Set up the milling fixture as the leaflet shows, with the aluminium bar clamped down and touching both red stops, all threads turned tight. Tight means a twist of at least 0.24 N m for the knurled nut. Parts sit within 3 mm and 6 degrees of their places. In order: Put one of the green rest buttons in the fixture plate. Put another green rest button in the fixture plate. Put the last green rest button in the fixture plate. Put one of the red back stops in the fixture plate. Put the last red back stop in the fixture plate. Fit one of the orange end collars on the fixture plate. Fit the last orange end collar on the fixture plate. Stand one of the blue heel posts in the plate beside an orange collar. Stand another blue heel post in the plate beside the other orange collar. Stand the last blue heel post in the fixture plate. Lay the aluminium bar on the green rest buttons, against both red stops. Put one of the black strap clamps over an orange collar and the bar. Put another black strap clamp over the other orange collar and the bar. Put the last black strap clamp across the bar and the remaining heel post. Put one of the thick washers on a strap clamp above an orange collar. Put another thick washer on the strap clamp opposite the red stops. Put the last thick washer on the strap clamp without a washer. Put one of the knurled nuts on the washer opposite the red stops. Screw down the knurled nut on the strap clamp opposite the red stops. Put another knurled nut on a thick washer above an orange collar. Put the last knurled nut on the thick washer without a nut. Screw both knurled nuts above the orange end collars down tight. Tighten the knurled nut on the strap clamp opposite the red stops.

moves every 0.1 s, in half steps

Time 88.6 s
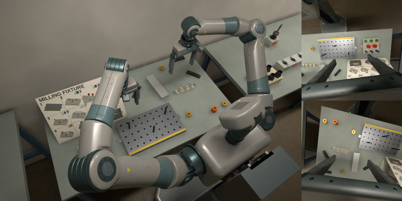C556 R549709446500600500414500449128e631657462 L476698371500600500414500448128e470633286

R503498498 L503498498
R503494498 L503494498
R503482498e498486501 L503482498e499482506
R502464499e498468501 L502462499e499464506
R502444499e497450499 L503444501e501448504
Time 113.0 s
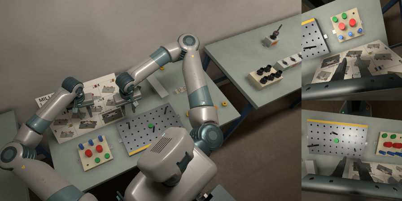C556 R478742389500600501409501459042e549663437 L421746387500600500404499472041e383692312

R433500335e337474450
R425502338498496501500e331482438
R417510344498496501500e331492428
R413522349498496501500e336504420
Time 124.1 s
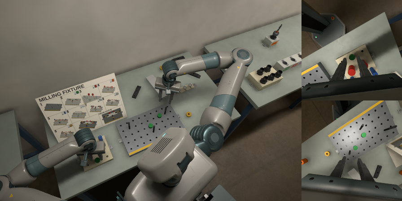C556 R530746415500600499403500523047e613674428 L439768336500600500401500489041e372708284

hold
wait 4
L498498497
hold
hold
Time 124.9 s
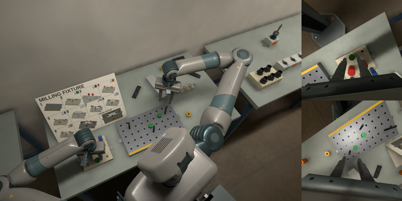C556 R530746415500600500403500523047e613674428 L438769336500600500401500489041e372708284

hold
hold
L501514497
L499530496
L499540496
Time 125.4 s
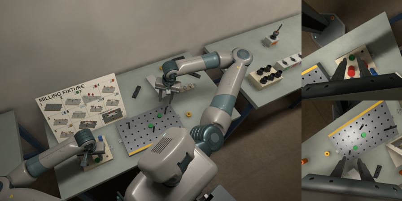C556 R530746415500600500403500523047e613674428 L438770336500600500401500489041e372709283

L498540497
L499528498
L501518497
L501508497
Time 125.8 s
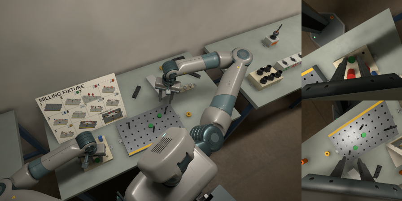C556 R530746415500600500403500523047e613674428 L438776336500600500401500489041e373713282

hold
hold
L501498497500500500460
hold
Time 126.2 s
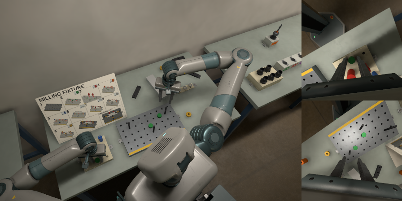C556 R530746415500600500403500523047e613674428 L438776336500600500401500489030e373713282

hold
hold
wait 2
L499484498
L499466498
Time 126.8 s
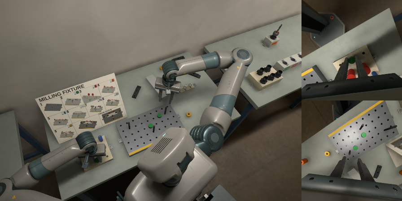C556 R530746415500600500403500523047e613674428 L438775336500600500401500489027e373713282

L504430502
L510400508500504500500
L528378527500508500500
L547374548500514500500
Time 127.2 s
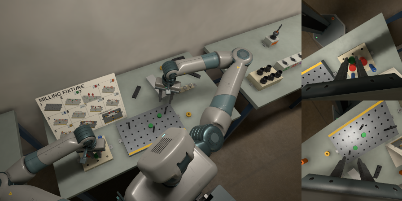C556 R529746415500600500403500523047e613674428 L440760339500600500400500491027e373704287

L571392573500518500500
L588416592500522500500
L603448607500524500500
L610472614500524500500
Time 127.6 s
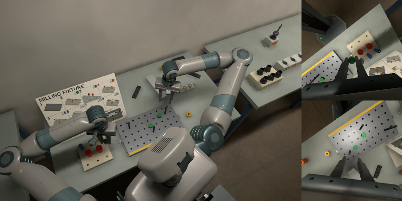C556 R530746415500600500403500523047e613674428 L455747354500600499400500504027e381694308

L613488615500524500500
L612496617502524499500
L612502617502522499500
L610508617503520498500
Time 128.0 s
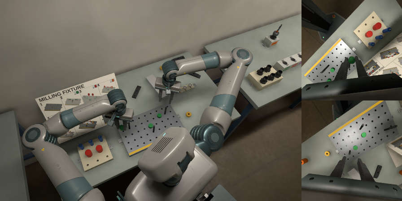C556 R530746415500600500403500523047e613673428 L473746373500600498401500517027e398692331

L601520608504516499500
L587536594504512499500
L559560564
L533582535
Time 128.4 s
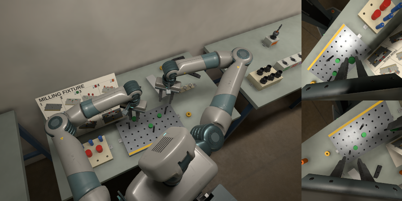C556 R530746415500600500403500523047e613673428 L487753388500600499403500523027e414694344

L512594514
L502592503
L499572498e502542496
L501552497e501524497
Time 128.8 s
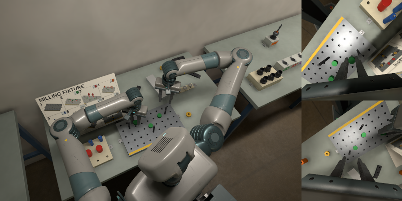C556 R529746415500600500403500523047e613673428 L488766389500600500403500523027e416703344

L501530497e502514499
hold
L498504497
hold
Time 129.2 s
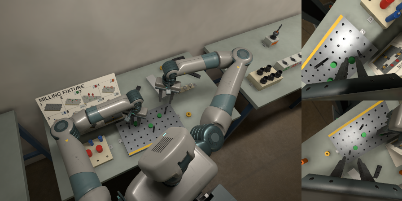C556 R530746415500600500403500523047e613673428 L488770389500600500403500523027e416705344

hold
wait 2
L501502497
L501508497
L501514497
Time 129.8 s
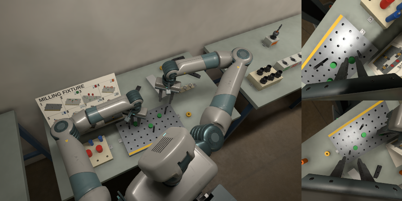C556 R530746415500600500403500523047e613673428 L488771389500600500403500523027e416705344

L501518497
L501522497
L501524497
L501520497
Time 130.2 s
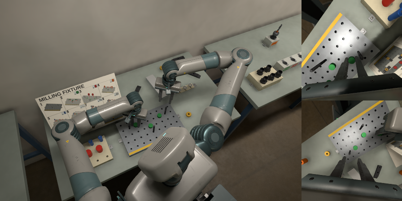C556 R530746415500600500403500523047e613673428 L488774389500600500403500523027e416708343

L499512498
hold
hold
L501500497500502500511
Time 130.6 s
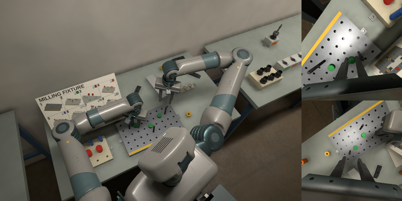C556 R530746415500600500403500523047e613673428 L488776389500600500403500523027e416709343

hold
L501500497
hold
L501496497
L501484497
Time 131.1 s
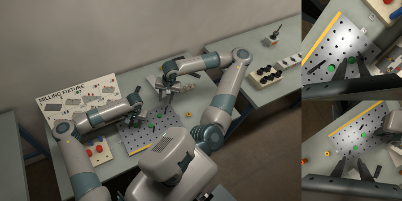C556 R530746415500600500403500523047e613673428 L488776389500600500403500524038e416709343

L501466497
L499432498
L498402497
L496380493
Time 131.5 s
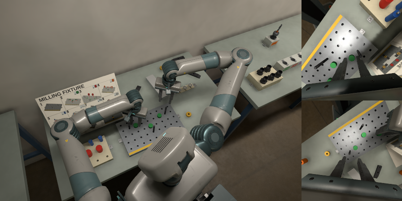C556 R530746415500600500403500523047e613673428 L487767389500600500403500524038e416704344

R498498497 L487374487
R488498489 L458386470
R474500479 L427406448500500500503
R446504459 L394436429
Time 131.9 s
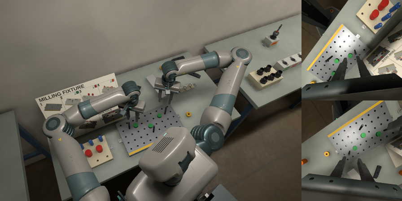C556 R528746414500600500403500523047e611673429 L483749386500600500403500524038e410693341

R419506441e392462536 L374460416e392464404
R394510421e352452541 L364478408e387472388
R381510412e325450538 L363490407498498501505e390482376
R373512404e310458529 L363496404
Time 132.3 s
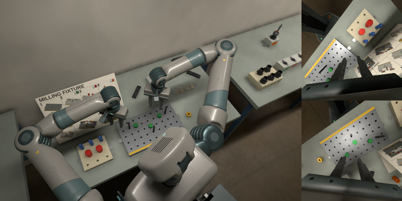C556 R516748406501600500403501523047e590665436 L464744374500600501403500524043e392688324

R372510403e304466516 L364498405
R369510402e302476503 L364498405
R369510402e305482489 L363498407497500499504
R369510402e307490475 L362500405
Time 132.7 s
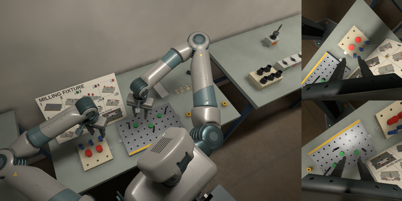C556 R492750389501600500403501523047e557660437 L439744358500600501403500523047e377689301

R369510402e318494465 L362500405
R369510402e321502452 L364498405
R369510402e332506444 L366498407
R369512402e338514435 L368500408
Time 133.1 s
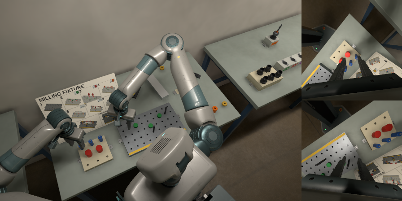C556 R470752373501600500403501523047e527659430 L416744343501600500403501523047e369690274

R372516405e351514429 L373502412
R376520408e361522425 L388504423
R382524413 L410506438
R402530429 L438506457
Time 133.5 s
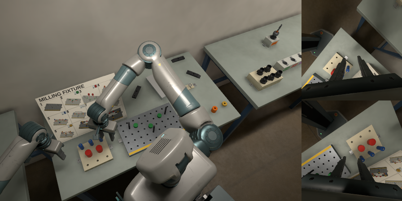C556 R449755358501600500403501523047e503661418 L397745330501600500403501523047e367691252

R426536446 L459508472
R456538470 L478506486
R479534487 L491504494
R495522496
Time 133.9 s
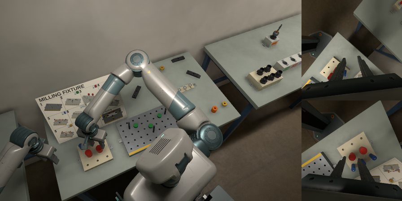C556 R439761351501600500403501523047e493667411 L391746326501600500403501523047e367692246

R502512499
hold
R503502501501500502500
hold
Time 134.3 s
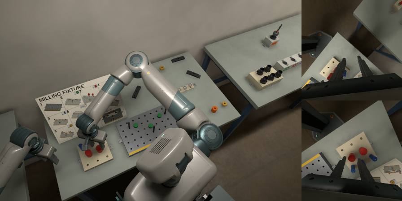C556 R439763351500600500403500523047e492668411 L391746326500600500403500523047e367692246

R503498501
L504498499
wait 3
R506498501 L506498501
hold
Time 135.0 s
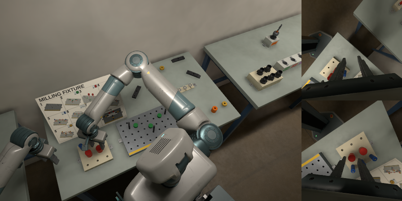C556 R439763351500600500403500523047e492668411 L391746326500600500403500523047e367692246

hold
R506498501
hold
hold
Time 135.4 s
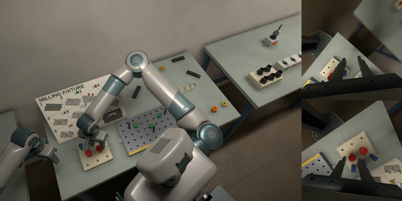C556 R440763351500600500403500523047e493668412 L391746326500600500403500523047e367692246

hold
R502510499
R500524500
R500540500
R500548500
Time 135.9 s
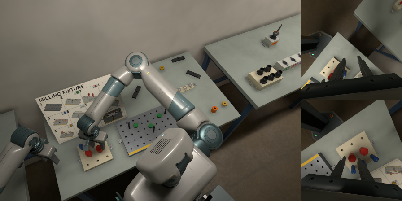C556 R440765351500600500403500523047e492670412 L391746326500600500403500523047e367692246

R503544501
R504536499
R504522499 L504496499
hold
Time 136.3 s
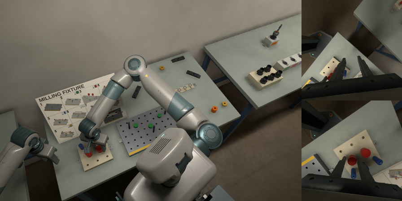C556 R439772351500600500403500523047e491674412 L391746326500600500403500523047e367692246

R502504499
hold
R503500501500500500460 L503498501
R503498501500500500460
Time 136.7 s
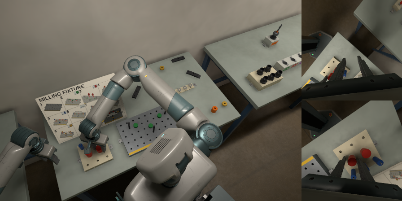C556 R439774351500600500403500523045e491675412 L391746326500600500403500523047e367692246

R503498501500500500460
R503500501500500500490
R503498501500500500490
R503498501500500500490
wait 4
R503484501
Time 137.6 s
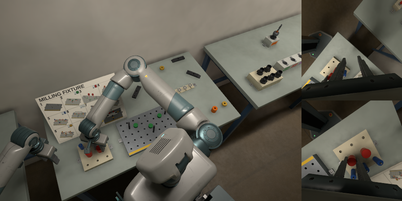C556 R439774351500600500403500523033e491675412 L391746326500600500403500523047e367692247

R506466501e503476498
R512430504e518450505
R527404508
R561392522
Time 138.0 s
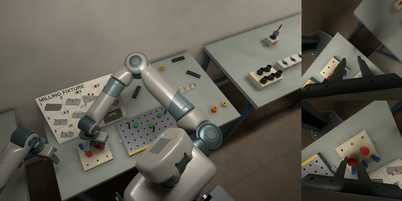C556 R440765352500600500403500523033e493669412 L391746326500600500403501523047e367692247

R594400536
R623424555
R640450565e626462570
R647472575e640476572
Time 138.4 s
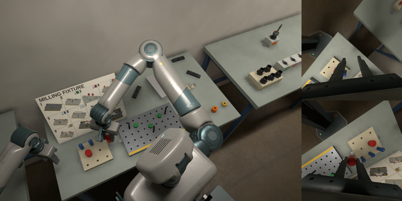C556 R457751359499600500403499523033e510659422 L391746326500600500403500523047e367692247

R647488582e650490570
R641494591e663502567
R636498599e673512560
R627500610e684520552
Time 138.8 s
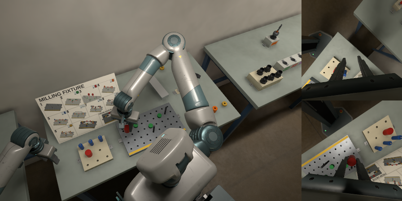C556 R480750373499600500403499523033e536657433 L391746326500600500403500523047e367692246

R621502619e694528541
R611506626e695536528
R604514630e688544514
R594530630e669554505
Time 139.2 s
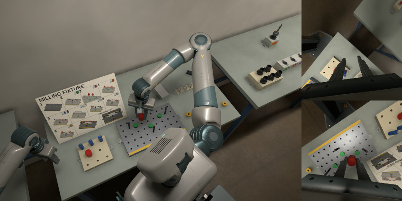C556 R498751393499600499403499523033e568662438 L391746326500600500403500523047e367692246

R582548623e643560498
R563566595e597558498
R542574563e555548499
R522566533
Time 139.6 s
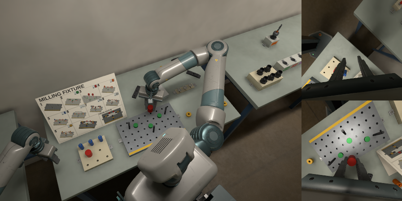C556 R509760410500600499403500523033e587672438 L392746326500600500403500523047e367692246

R509550513
R504530502
R502516499
hold
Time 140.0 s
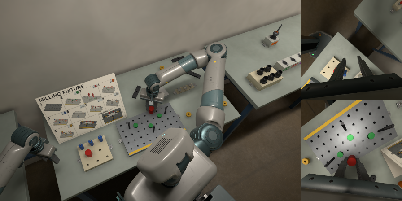C556 R510767412500600500403500523033e587675438 L391746326500600500403500523047e367692246

hold
hold
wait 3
R499498498
hold
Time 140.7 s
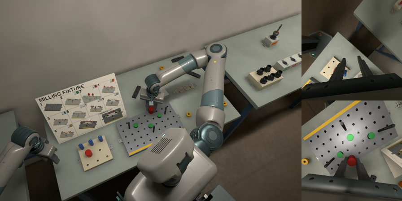C556 R510767412500600500403500523033e587675438 L392746326500600500403500523047e367692246

hold
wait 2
R502502499
R502508499
R502514499
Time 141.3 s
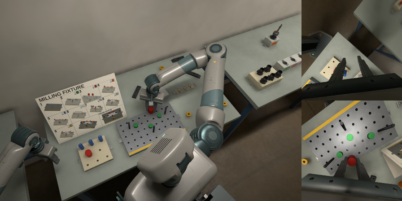C556 R510768412500600500403500523033e587676438 L392746326500600500403500523047e367692246

R501518497
R501522497
R501524497
R502520499
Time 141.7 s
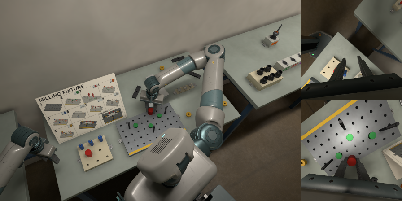C556 R510771412500600500403500523033e586678439 L391746326500600500403500523047e367692246

hold
hold
R502500499
hold
hold
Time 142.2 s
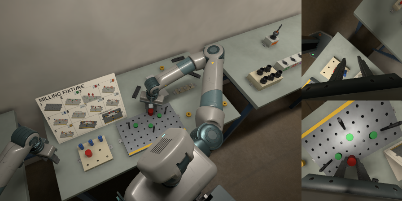C556 R510773412500600500403500523033e586678439 L392746326500600500403500523047e367692246

R502500499500500500510 L512502504
R502498499 L528506513
R502484499 L555514528
R502464499 L580520540
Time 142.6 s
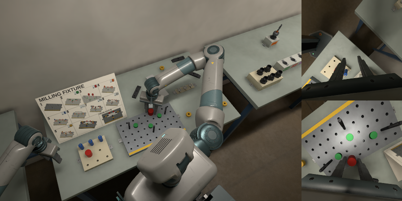C556 R510773412500600500403500523043e586678439 L395747328500600500403500523047e367693249

R507428500500502500500 L606524554
R517396501500504500500e533452485 L622528563e507514618
R545376503500510500500e571446474 L627534564
R581374506500516500503 L621540561
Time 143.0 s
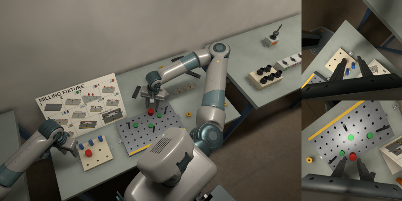C556 R512759412500600500403500526043e591672436 L413752338500600499403500523047e368695267

R618398510500524500500 L596546546
R643428512500530500500 L567550532
R660460513499534498500 L537546516
R666480514499536498500 L516538506
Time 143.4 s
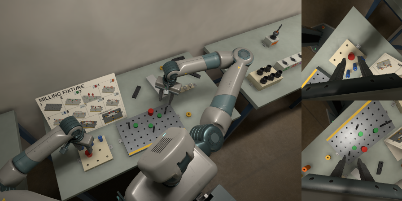C556 R533745414499600500408499540046e618675426 L426760344500600499403500523047e371701281

R670492513499538498500 L504522499
R671496515501540497503 L501512497
R671500515501540497500e625620370
R671500515499540496500e608616367
